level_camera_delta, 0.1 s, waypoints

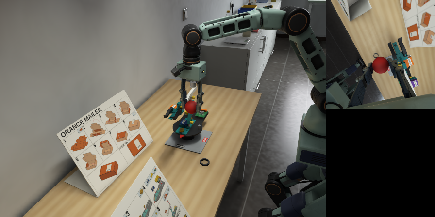R 89 559 983, 1 100 0, -83 0 56, 52. Base. Camera 865, -2 50 86, 100 4 0

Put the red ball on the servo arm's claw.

R456488502500494500498 B501500500
